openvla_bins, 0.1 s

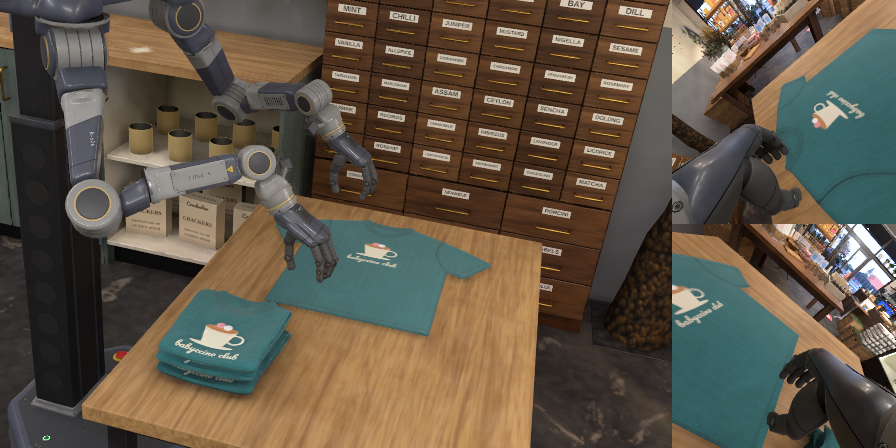R -56 86 1544, -9 89 45, 96 20 -19, 50, tips 15 14 124, 21 79 126, 4 79 125, -12 80 122, -27 82 109. L 33 -79 1868, -10 89 44, -96 -20 19, 50, tips 15 -14 124, 21 -80 126, 4 -80 125, -12 -80 122, -27 -82 109. Base. Camera 1642, 9 -89 -44

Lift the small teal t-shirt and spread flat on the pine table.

128 133 131 128 128 128 134 128 128 128 128 128 128 128 128 128 128 128 128 128 128 128 129 136 131 128 128 128 134 128 128 128 128 128 128 128 128 128 128 128 128 128 128 128 128 128 128
